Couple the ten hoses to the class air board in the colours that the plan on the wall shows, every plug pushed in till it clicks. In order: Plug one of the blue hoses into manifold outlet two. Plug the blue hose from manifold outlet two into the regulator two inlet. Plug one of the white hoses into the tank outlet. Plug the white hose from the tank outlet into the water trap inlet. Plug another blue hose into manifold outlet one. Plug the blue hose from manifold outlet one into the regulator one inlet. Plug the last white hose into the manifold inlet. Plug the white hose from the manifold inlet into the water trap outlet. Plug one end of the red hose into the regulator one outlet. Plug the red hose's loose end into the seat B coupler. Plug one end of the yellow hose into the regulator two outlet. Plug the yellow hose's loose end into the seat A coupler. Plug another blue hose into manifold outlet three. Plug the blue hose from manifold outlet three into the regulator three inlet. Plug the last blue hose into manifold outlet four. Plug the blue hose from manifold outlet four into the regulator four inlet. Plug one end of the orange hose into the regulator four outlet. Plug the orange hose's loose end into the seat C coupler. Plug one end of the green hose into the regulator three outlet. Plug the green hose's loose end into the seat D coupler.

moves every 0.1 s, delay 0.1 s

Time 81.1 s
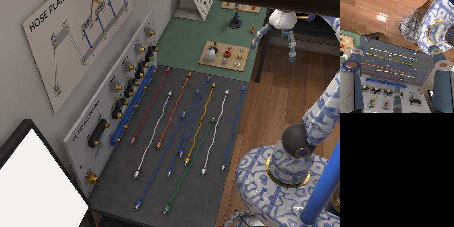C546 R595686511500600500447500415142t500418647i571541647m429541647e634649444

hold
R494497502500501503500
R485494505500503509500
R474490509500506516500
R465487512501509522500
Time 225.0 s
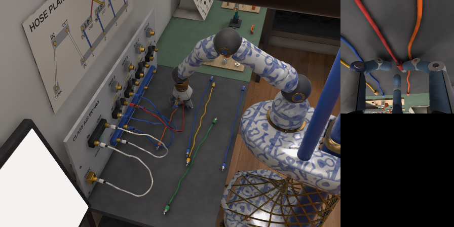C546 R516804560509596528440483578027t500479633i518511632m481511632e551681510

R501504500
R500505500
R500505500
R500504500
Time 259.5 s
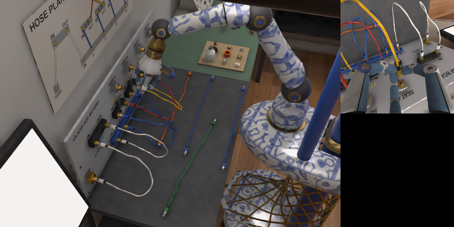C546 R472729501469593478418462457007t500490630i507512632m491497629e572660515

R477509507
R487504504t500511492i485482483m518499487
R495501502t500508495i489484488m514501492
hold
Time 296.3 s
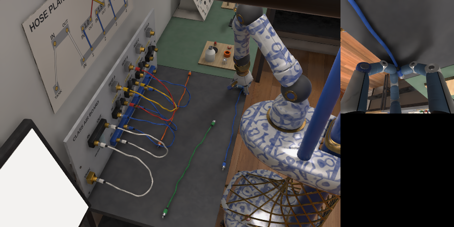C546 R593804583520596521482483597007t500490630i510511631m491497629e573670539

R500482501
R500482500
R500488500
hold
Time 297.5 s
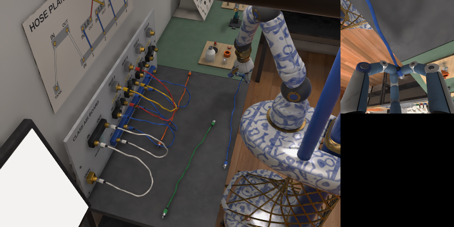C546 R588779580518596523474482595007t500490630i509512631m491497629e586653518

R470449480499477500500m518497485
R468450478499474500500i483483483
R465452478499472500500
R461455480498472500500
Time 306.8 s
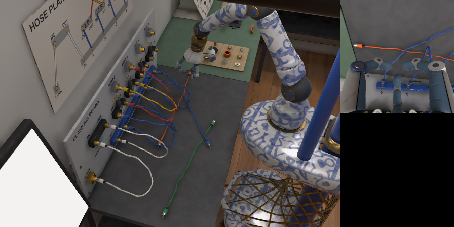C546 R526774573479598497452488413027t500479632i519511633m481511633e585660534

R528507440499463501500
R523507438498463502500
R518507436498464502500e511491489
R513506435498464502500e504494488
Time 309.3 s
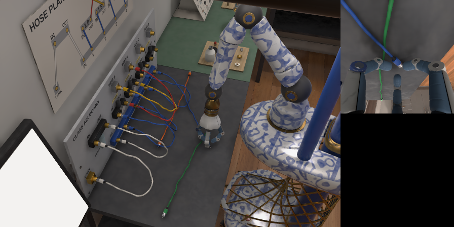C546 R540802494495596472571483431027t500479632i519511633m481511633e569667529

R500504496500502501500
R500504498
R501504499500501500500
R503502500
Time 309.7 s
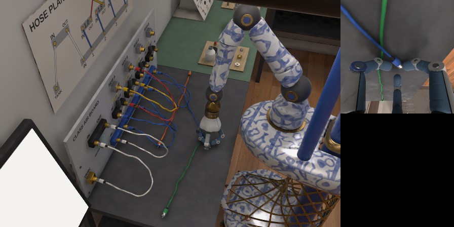C546 R540803493494596472569484430027t500479632i519511633m481511633e568668529

R504501501
R505500502
R505500502
R504500501
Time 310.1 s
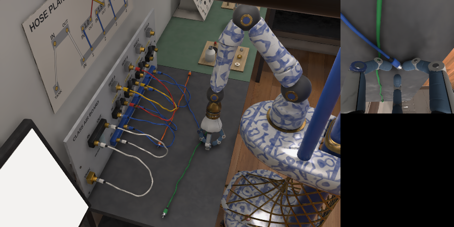C546 R541804493494596472569484429027t500479632i519511633m481511633e568668529

R504500501
R504500501
R504500502
R501500502
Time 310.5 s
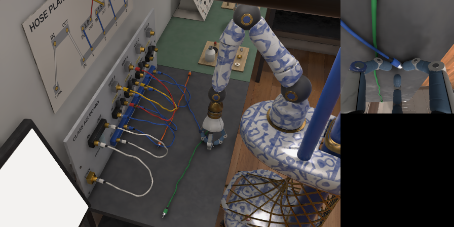C546 R543804494494596472569484429027t500479632i519511633m481511633e569668530

hold
R498500501
R498500502
R498501503
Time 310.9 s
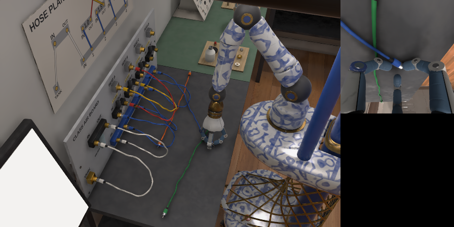C546 R543804494494596472569484429027t500479632i519511633m481511633e569668530

R498501504
R499500504
R499500504
R499500504
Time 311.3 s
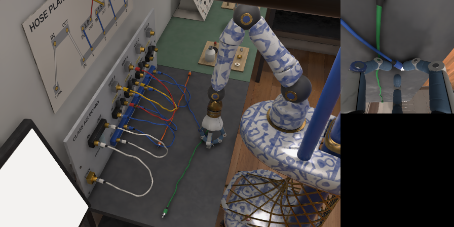C546 R542804496494596472569484429027t500479632i519511633m481511633e569669532

R499501503
R499502502
R500503501
R500504500
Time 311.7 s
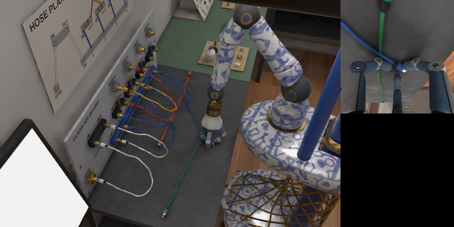C546 R542805497494596472569484429027t500479632i519511633m481511633e569669532

R500504500t500499501
R500499500
hold
hold
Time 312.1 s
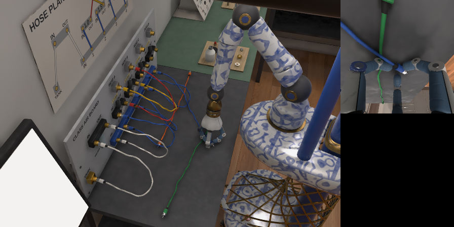C546 R542805497493596472569484429027t500479632i519511633m481511633e569669532

Rt500499501
hold
hold
hold
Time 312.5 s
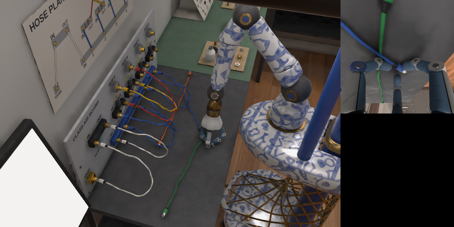C546 R542805497494596472569484429027t500479633i519511633m481511633e569669532

hold
hold
hold
R501500501500495500500
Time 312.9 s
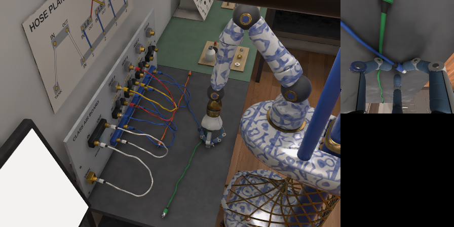C546 R542805497494596472569484429027t500479633i519511633m481511633e569669532

R502500501500491500500
R502500501499489499500
R501499501499489499500t500499501
R500500501500493500500
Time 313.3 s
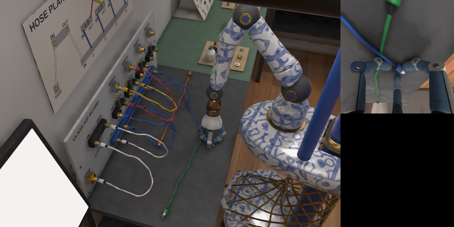C546 R542805497497596471576484437027t500478633i519511633m481511633e569670533

R500500500
Rt500499500
hold
hold
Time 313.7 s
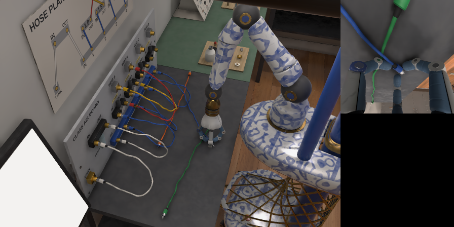C546 R543805498499596471580484442028t500478633i519511633m481511633e569670533

R500501500t500505500i496497500m504497500
R500503500
Rt500505500i495497500m504497500
R501502499t500505500i495498500m505497500
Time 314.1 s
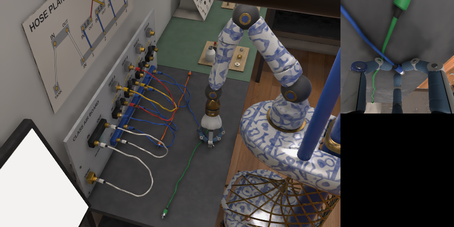C546 R542805498498596471580484442021t500481633i516509633m484509633e568670533

Ri495498500m505497500
R501502499t500500499i499500499m501500499
Rt500507495i490494493m510495493
Rt500514490i482489485m518491485
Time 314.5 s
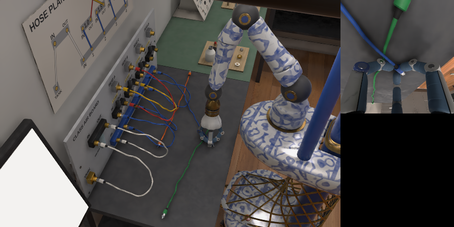C546 R542806498498596471580484442016t500483633i514508633m486507634e568670533

Rt500518488i477486479m524488479
Rt500514490i477487480m522491481
R501497500t500513491m519496485
R501493500t500509495i485485487m515500491
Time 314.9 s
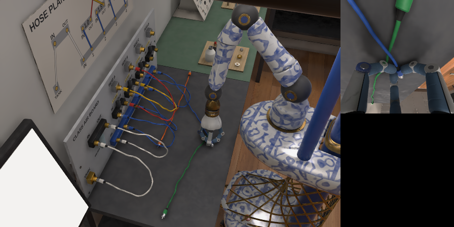C546 R542806497499596471580484442007t500490629i507512631m491496628e568670533

R500488500t500508496i487485489m514501493
R500485500
R500482500m514501492
R500482500
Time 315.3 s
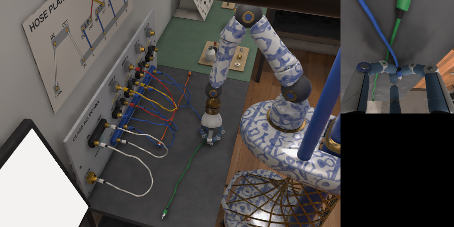C546 R543801497499596471580484442007t500490630i507512632m491496629e573666532

R500488500
hold
hold
hold
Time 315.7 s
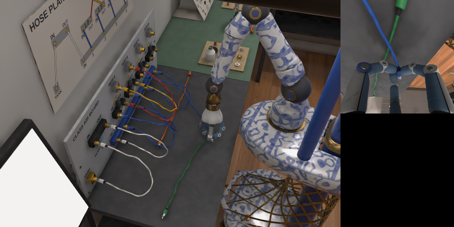C546 R543797497499596471580484442007t500490630i507512632m491496629e576664532

R500489501
R499477503
R497468511500502500500
R494464521500507500500t500509493i485484485m516500489
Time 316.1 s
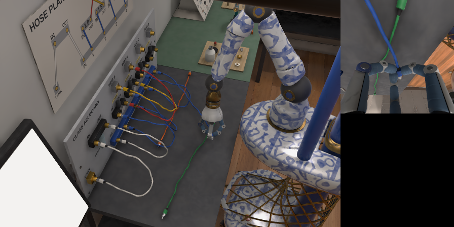C546 R542790498499596471579484441007t500490630i507512632m491496629e583659530

R490464534500517501500t500511492i484483483m518499487
R486467545500528501500t500512491i482482481m519498485
R484470552501534502500
R483473556502536502500
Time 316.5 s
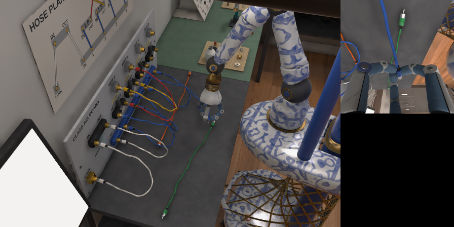C546 R538776514489596474559485421007t500490630i506512632m491496629e597652527

R483474556503536501500i483481481
R483475556503536501500
R482474556503536501500
R483474556503536500500
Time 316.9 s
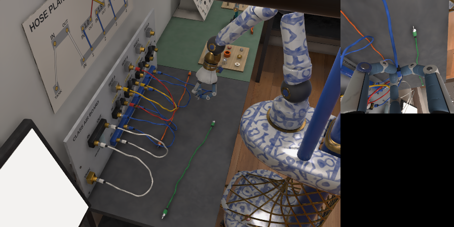C546 R532766535477596485518489402007t500490630i506512632m491496629e601650524

R482475556504536500500
R481475556504536500500
R480477555504536499500
R476481555504536499500
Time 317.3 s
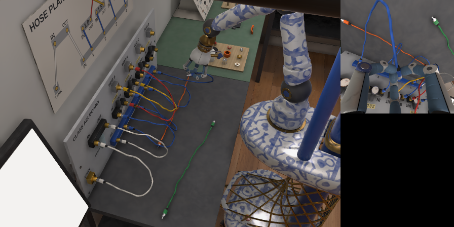C546 R524754562474596503461493408007t500490630i506512632m491496629e598651525

R467492551504536499500
R459505544504534498500
R455518531503526498500
R455526519503517499500
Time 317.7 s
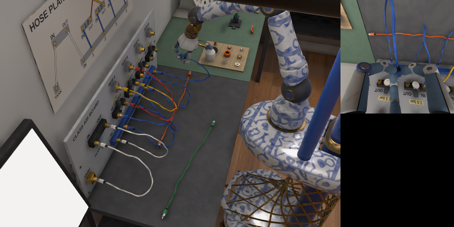C546 R510752582482597518422497438007t500490630i506512632m491496629e581660532

R460525513502508500500
R464521510
R471515508501500501500
R477510506
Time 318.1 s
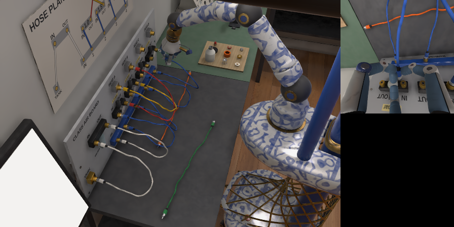C546 R494761588486597521415499447007t500490630i506512632m491496629e568673537

R486504503
Rt500511492i485481483m518500487
Rt500508495i489484488m514502492
hold
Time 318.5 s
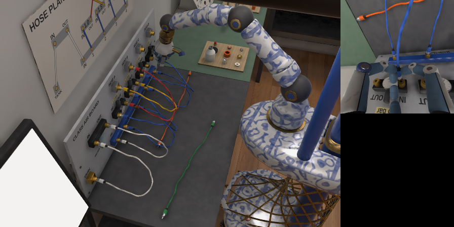C546 R490763590485597521415499447007t500490630i506512632m491496629e565676538

hold
R497500500501499500500
R495500499i489483487m514502491
R494500500500499499500
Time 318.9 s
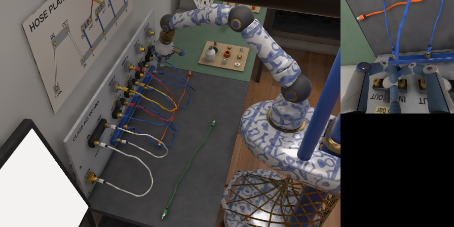C546 R489763590485596522416499446007t500490630i506512632m491496629e565676537

R495500501
R495500501
R495500501
R493499502
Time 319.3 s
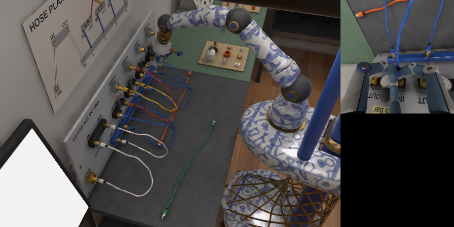C546 R487763590486597522416500446007t500490630i506512632m491496629e563678538

R491500502t500509493i487483485m516501489
R490500502t500511491i484482482m518500487
R489500503t500513490i482482480m519500485
R488500503m519499485
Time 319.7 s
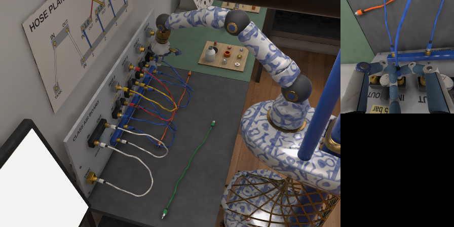C546 R485763591486597522416500446007t500488630i507510632m491495629e562681539

R489501502
Ri482484481
hold
R495500500
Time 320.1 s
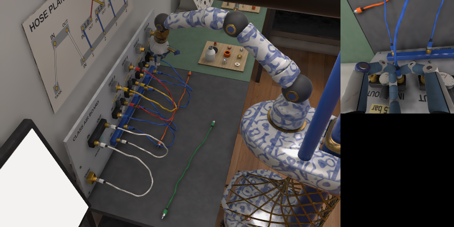C546 R484763591486597522416500446007t500488630i508510632m491494629e561682539

R499500499
R501501498
R502500498
hold
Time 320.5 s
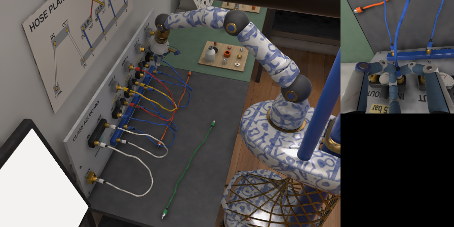C546 R485763591485596522416499446007t500489630i506511632m491495629e562680539

Rt500512492i485483483m518500487
R500500499t500508495i489485488m514502492
hold
Rt500509494i488484487m515502490
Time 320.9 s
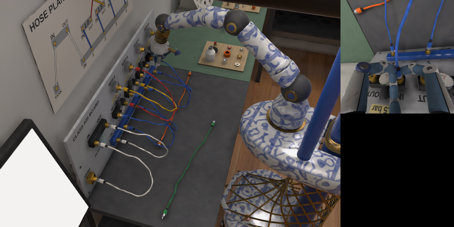C546 R485763591485596522416499446007t500489630i506511632m491495629e562680539

Ri487486487m515500490
Rt500504497i494493495m506500496
R500500500t500499500i500500501m500500501
Ri501500500m499501500
R501500499t500498500i502501500m499501500
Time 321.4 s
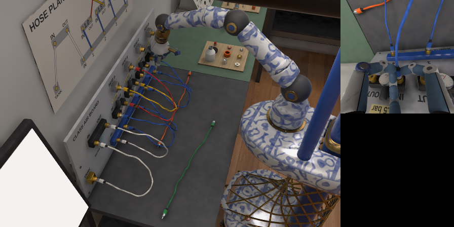C546 R485763591485597522416499446008t500488630i506512632m490495629e562680539

R504500499t500498500i502501500m499502500
R506498498t500496500i505502500m496504500
R508494497t500493501i510502500m491512501
R510489497i509499500m490513502
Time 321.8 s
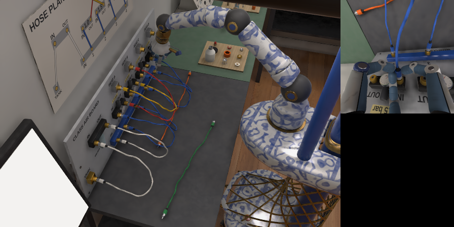C546 R486762590485596522416499446015t500484631i510514632m486497630e564678538

R515487496t500496501i507498500m495512502
R520489495500501500500t500498501m499506502
R527491494499510501500i501498500m502503501
R534492495499520501500
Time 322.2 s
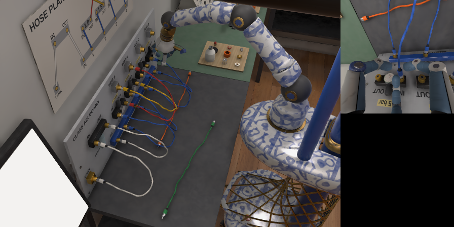C546 R493758588485596522415499447027t500479632i518512632m480510632e570669535

R536497500498529502500
R535503506498534502500
R531512513499536502500
R526517518500536502500
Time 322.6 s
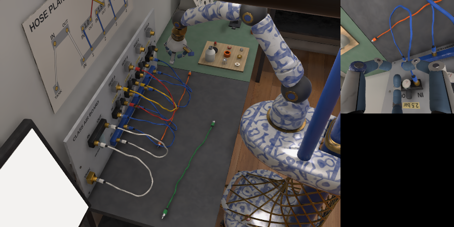C546 R508758589491596525401494488027t500479632i518511632m481511632e574664530

R521522521500536503500
R518524524500536503500
R515525524500536503500
R514526523501537503500
